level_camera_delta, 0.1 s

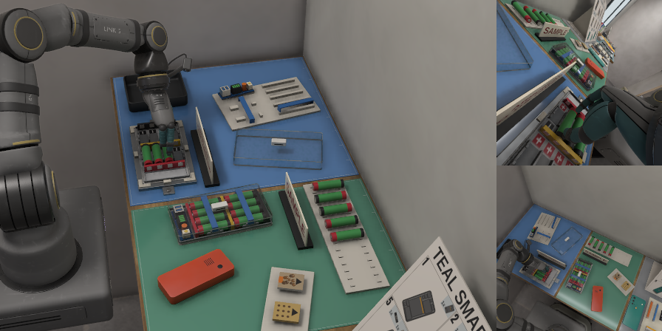R -158 998 1210, 0 100 -1, 22 -1 -98, 21, tips 13 15 104, 13 62 105, 5 37 59. Base. Camera 1043, 1 66 75, 100 -1 0

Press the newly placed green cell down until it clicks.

R529463481501485501516t500487501i500514501m500500502
